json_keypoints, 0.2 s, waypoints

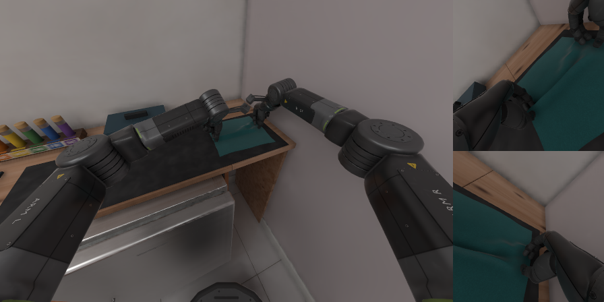R 753 -150 19, 1 0 -100, 98 20 1, 17, tips 15 31 124, 23 63 125, 7 64 125, -10 40 66, -22 39 60. L 652 42 19, 0 1 -100, -98 -20 -1, 5, tips 15 -37 124, 23 -57 125, 6 -58 124, -9 -41 62, -21 -39 56. Base. Head 0 36. Camera 148 -1 414, 73 0 -68, 0 -100 0
{"right": {"points": [752.4, -150.4, 139.3, 735.1, -154.1, 19.2, 771.4, -146.6, 19.5], "thumb": [15.4, 31.1, 124.1], "index": [23.5, 62.9, 125.3], "middle": [6.7, 63.5, 125.0], "ring": [-9.7, 40.2, 65.9], "little": [-21.5, 38.9, 59.8]}, "left": {"points": [651.3, 41.8, 139.4, 639.3, 39.9, 19.3, 664.3, 45.1, 19.5], "thumb": [15.0, -37.1, 123.8], "index": [23.2, -57.2, 124.6], "middle": [6.5, -58.1, 124.5], "ring": [-9.5, -40.6, 62.2], "little": [-21.0, -39.3, 56.5]}, "base": [0.0, 0.0, 0.000], "head": [-0.001, 0.620]}

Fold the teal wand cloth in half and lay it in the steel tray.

{"right": {"points": [758.6, -148.9, 139.9, 718.1, -157.0, 21.7, 787.9, -142.6, 18.3], "thumb": [15.4, 9.1, 124.1], "index": [23.5, 77.9, 125.2], "middle": [6.7, 78.5, 125.0], "ring": [-9.5, 40.0, 66.5], "little": [-20.5, 38.9, 59.6]}, "left": {"points": [651.6, 41.9, 139.4, 639.8, 40.0, 19.3, 664.4, 45.1, 19.4], "thumb": [15.2, -37.1, 123.9], "index": [23.2, -57.3, 124.6], "middle": [6.3, -58.0, 124.3], "ring": [-9.5, -40.3, 62.2], "little": [-21.1, -39.3, 57.5]}, "head": [0.001, 0.620]}
